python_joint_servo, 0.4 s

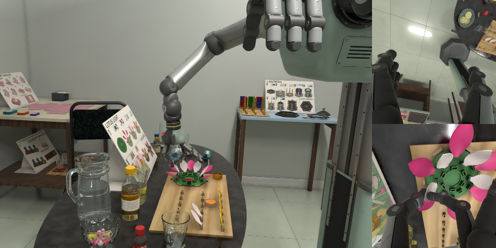R joints 64 63 -105 89 -56 -8 -55, 395 -424 80, -11 2 -99, -98 18 11, 0, tips 0 -19 145, 23 101 130, 0 -5 135, -23 103 129. L joints 4 134 5 124 -69 40 -138, 376 414 550, 0 0 -100, 0 -100 0, 126, tips 0 76 145, 23 -74 147, 0 -74 147, -23 -74 147. Torso joints 881. Base. Camera 537 823 530, -14 -97 -22, -99 13 3
right.servo_j([1.115, 1.101, -1.834, 1.560, -0.982, -0.133, -0.959])
right.gripper.move(0.000)
right.move_thumb(0.000, -0.019, 0.145)
right.move_index(0.023, 0.101, 0.130)
right.move_middle(0.000, -0.005, 0.135)
right.move_ring(-0.023, 0.103, 0.129)
left.servo_j([0.067, 2.331, 0.090, 2.157, -1.207, 0.702, -2.411])
left.gripper.move(0.126)
left.move_thumb(0.000, 0.076, 0.145)
left.move_index(0.023, -0.074, 0.147)
left.move_middle(0.000, -0.074, 0.147)
left.move_ring(-0.023, -0.074, 0.147)
torso.move(0.881)
base.move(0.000, 0.000, 0.000)

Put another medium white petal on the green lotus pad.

right.servo_j([1.096, 1.084, -1.837, 1.534, -0.961, -0.131, -0.967])
right.move_thumb(0.000, -0.012, 0.143)
right.move_index(0.023, 0.103, 0.129)
right.move_middle(0.000, -0.010, 0.132)
right.move_ring(-0.023, 0.102, 0.129)
